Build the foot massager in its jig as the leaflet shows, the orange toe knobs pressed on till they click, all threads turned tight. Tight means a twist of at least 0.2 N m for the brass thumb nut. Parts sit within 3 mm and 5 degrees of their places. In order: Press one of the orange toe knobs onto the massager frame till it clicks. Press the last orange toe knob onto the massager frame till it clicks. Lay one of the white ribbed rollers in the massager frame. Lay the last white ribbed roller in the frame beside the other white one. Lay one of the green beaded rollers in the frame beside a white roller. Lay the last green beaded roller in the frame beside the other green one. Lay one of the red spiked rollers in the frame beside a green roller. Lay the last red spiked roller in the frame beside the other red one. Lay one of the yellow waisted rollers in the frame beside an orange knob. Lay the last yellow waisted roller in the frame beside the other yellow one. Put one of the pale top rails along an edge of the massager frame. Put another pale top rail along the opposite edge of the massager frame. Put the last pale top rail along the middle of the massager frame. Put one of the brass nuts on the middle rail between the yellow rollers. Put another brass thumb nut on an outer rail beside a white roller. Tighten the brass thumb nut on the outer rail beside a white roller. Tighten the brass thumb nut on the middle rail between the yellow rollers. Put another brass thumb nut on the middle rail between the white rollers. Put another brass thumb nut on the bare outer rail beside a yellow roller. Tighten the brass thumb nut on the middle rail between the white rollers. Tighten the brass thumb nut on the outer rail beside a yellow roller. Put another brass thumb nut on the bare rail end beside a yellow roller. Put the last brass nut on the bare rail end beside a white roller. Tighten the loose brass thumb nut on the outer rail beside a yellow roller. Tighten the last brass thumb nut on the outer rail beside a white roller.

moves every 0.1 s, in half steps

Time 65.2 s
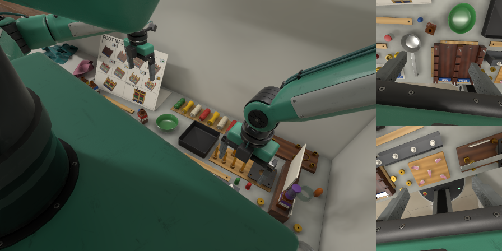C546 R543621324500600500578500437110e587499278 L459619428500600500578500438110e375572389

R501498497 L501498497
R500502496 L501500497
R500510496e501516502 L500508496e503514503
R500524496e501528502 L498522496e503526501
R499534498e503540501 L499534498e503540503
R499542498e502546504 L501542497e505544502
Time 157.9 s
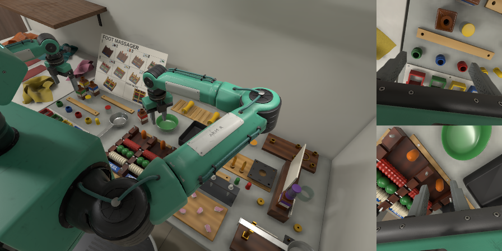C546 R481660404501600500589499546038e551590348 L357665460500600500592500462110e287619400

R622500558500560500500
R621500557503558500500e526504466
R622498558503560500503e520504474
R622496558502560499500e510502487
R622500558500560500500
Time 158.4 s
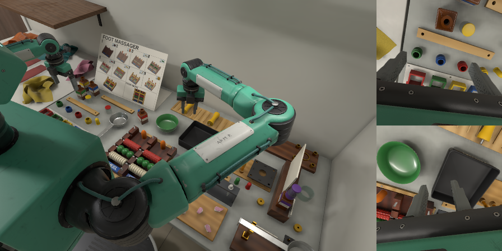C546 R513660420500600500600500493041e558592340 L357665460500600500592500462110e287618400

R619504558502558499500
R612512553502554499500
R600526548500550500500
R584542540500542500500e485524525
R551564525502526499500
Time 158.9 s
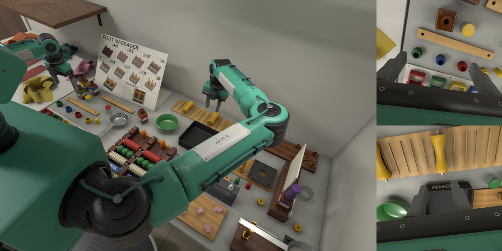C546 R538666432499600499588500453041e557597342 L357665460500600500592500462110e287618400

R522578511
R503570500502502499500
R499548498
R499524498
hold
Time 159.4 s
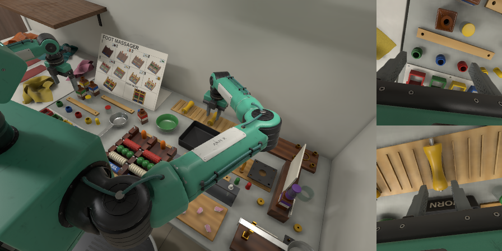C546 R541681434500600500586500448041e556604344 L357665460500600500592500462110e287618400

hold
hold
R502514499
R502532499
R502542499e490522513
R500538500e489514514
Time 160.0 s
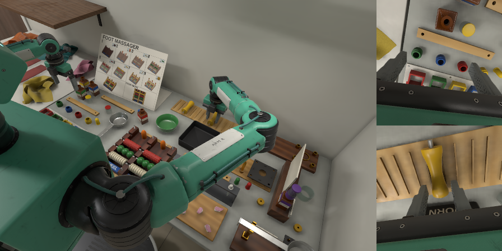C546 R541687434500600500586500448041e555607345 L357665460500600500592500462110e287618400

R499524498e492512509
R500510497500500500460
hold
R500498497
hold
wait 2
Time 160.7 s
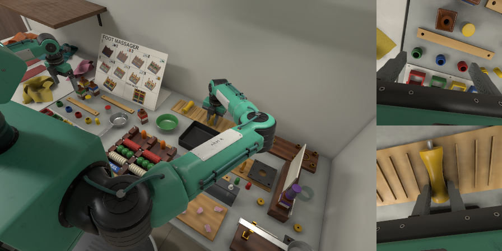C546 R541690434500600500586500448029e554608346 L357665460500600500592500462110e287618400

R500482497
R500462497
R502426499
R500402497e505454493 Le503502503
R496392495500496500500e503450495
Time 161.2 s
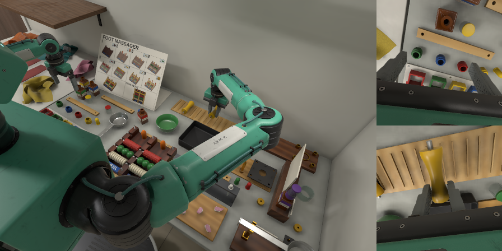C546 R541674434500600500586500449029e556602344 L357665460500600500592500462110e287618400

R490398488501490502500e507454487
R465418464501472502500e515464475
R437444438503452503500e524474460
R417468420503436503500e526484456
R410482411504428505500e524492457
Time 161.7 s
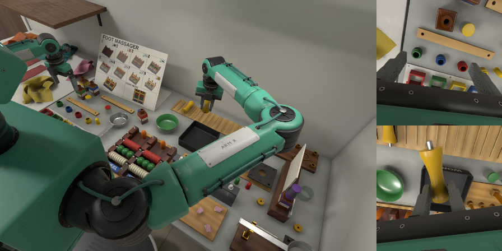C546 R527658421498600502599502485029e561593335 L357665460500600500592500462110e287618400

R405494407504426505500e523500458
R402498407505426503500e516502469
R403500409505426503500e514504473
R403500409505424503500e509504482
R406508409505426503500e505510491
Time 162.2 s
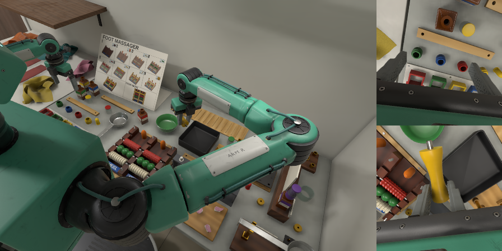C546 R502657398494600505587503550029e566592326 L357665460500600500592500462110e287618400

R410516414507430502500e502512499
R417534420507436502500e499520506
R429552431507446502500e497528513
R451574452504462502500e495538517
R473582473504478502500
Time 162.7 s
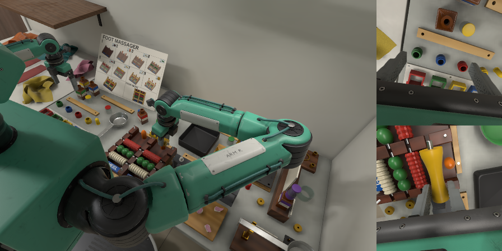C546 R485668382491599506555500583029e566598328 L357665460500600500592500462110e287618400

R488572489
R496546495500498500500
R500522497
hold
R502498499
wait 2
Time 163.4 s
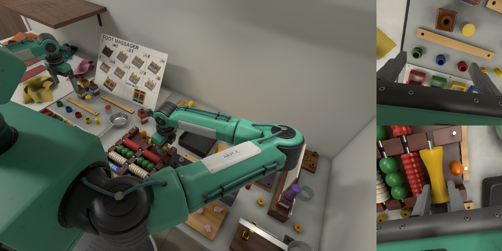C546 R483680381490599506552500585029e565604329 L357665460500600500592500462110e287618400

hold
R500506497
R497514497
R500516497
R502512496
R503512495
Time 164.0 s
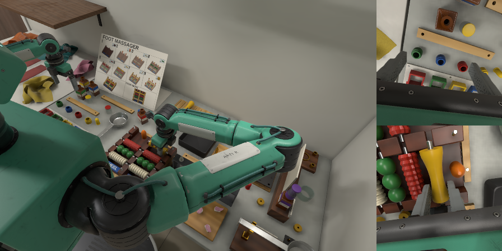C546 R483682381490599506552500585029e565606329 L357665460500600500592500462110e287618400

R502512496497500497500
R500514497495500491500
R499514498492500486500
R500512500493500488500
R502508499494500489500
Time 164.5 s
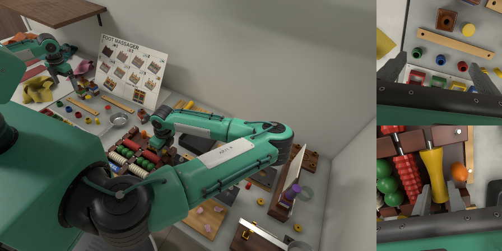C546 R483686381498600501552500585029e562607335 L357665460500600500592500462110e287618400

hold
hold
hold
R500502497500500500510
R502502499500500500506
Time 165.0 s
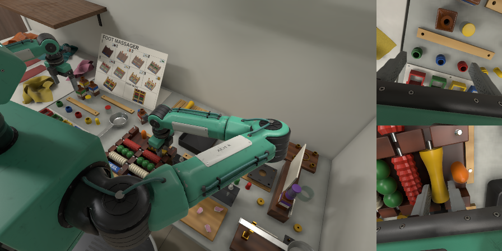C546 R483687381501600500552500585036e561606337 L357665460500600500592500462110e287618400

R502500499
R500492497
R500480497e500486500
R502464499e503476497
R500436497e505462493 Le503504503
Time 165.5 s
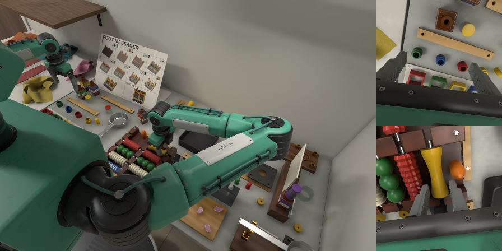C546 R483683381501600500552500585035e561604337 L357665460500600500592500462110e287617400

R502412499e507452489
R506406513500508500500
R511422530500520500500
R523444564500540500500
R532462597500560500503
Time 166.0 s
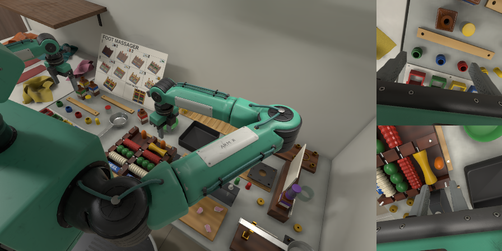C546 R487662391501600500569500573035e561593336 L357665460500600500592500462110e287617400

R538480614500570500500e476488534
R537492616500572500500
R539496618503574500500
R539498618503574500500
R540500617500574500500e457506552
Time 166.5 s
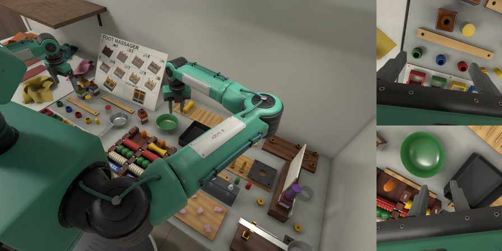C546 R497660422500600499599500514038e553593347 L357665460500600500592500462110e287618400

R540502617500572500503e448508560
R538506614502570499500e444510558
R536516608502568499500e438522560
R531530596502560499500e436526557
R526550577502548499500
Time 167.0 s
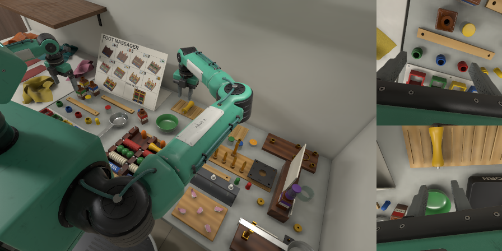C546 R506665450499600499590500456041e538596362 L357665460500600500592500462110e287618400

R518568545503528497500
R507580515502512499500
R502566499503502500500
R502546496
R500520497
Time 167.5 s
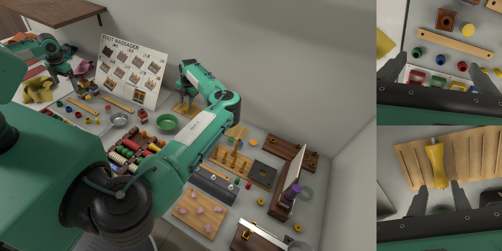C546 R507680454499600500586501448041e533606366 L357665460500600500592500462110e287618400

R500506497
hold
hold
R505516496
R506532498
R506542498e486520508
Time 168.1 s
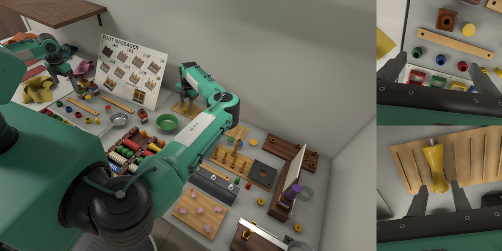C546 R508684454500600500586500449041e533609366 L357665460500600500592500462110e287618400

R503536497
R500524497
R499510496500500500460
R500500497
hold
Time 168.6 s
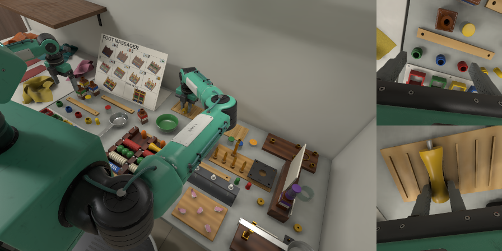C546 R508690454500600500586500449030e532611367 L357665460500600500592500462110e287618400

hold
R500498497
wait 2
R500484497
R500464497
R500430497
R500404497
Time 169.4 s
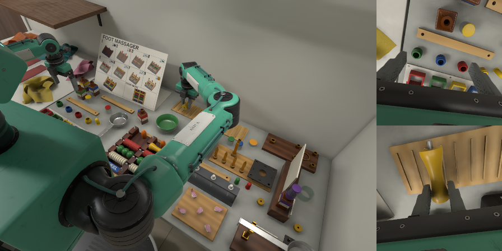C546 R508680454500600500586500449029e533608366 L357665460500600500592500462110e287618400

R501392494e504444499 Le503502503
R496400488499494498500
R474418465499474498500
R451440437497454497500
R437464412496438495500e528470475
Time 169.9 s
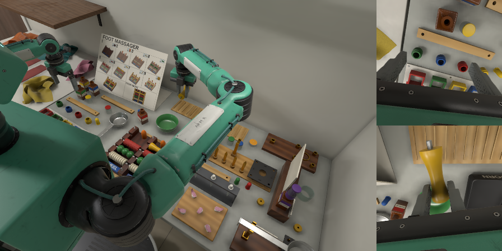C546 R501659446502600500595498470029e538595362 L357665460500600500592500462110e287618400

R428480401495430497500e522476480
R421492396493426498500e517486483
R421500396493424498500e513492487
R420500398492424499500e505492493
R421502396490426498500
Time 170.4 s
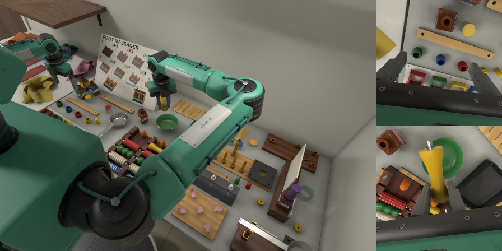C546 R480657420506600497593495536029e543590357 L357665460500600500592500462110e287618400

R424506399490426498500
R425514401492428499500
R431530409490434500500e484516518
R440548423490444500500e476520524
R458568444493460501500
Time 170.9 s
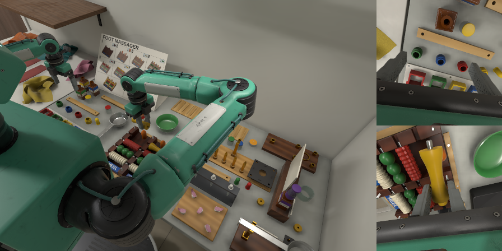C546 R463666397511599493558499582029e539592361 L357665460500600500592500462110e287617400

R475580466496478501500
R490566485498490501500
R499544493
R502520496
R500506497
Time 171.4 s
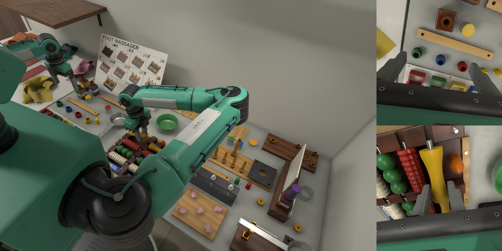C546 R461679394511599493552500585029e537600363 L357665460500600500592500462110e287617400

hold
hold
R502504499
R500510500
R499514498
R497512500501500502500
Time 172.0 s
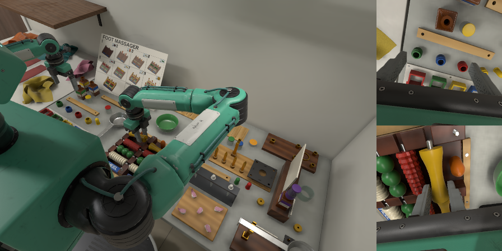C546 R460681395511599493552500585029e537602364 L357665460500600500592500462110e287617400

R499512498503500503500
R502512499504500505500
R502516499506500508500
R500520497507500512500
R500518497509502514500
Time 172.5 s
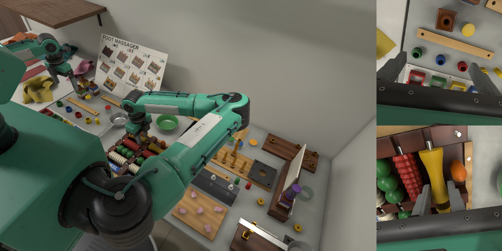C546 R460685395505600497552500585029e540606361 L357665460500600500592500462110e287617400

R500512497506500511500e513510487
R500506500504500505500 Le505508503
hold
hold
hold
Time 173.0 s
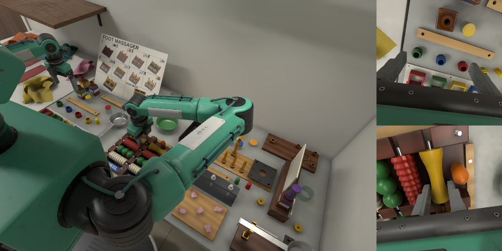C546 R460687395501600500552500585029e542607359 L357665460500600500592500462110e287618400

R502500499501500502510
R502500499500500500506
R502498499500500500500
R500492497
R502482496
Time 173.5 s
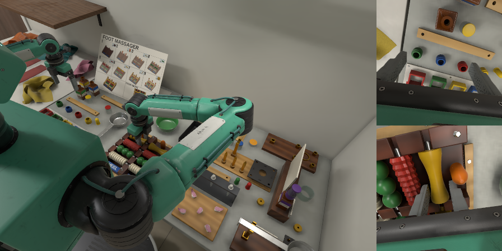C546 R460687395500600500552500585035e542607359 L357665460500600500592500462110e287618400

R502470496
R500446497
R500422497e508456494
R500412497e503446495
R500414497501500502500
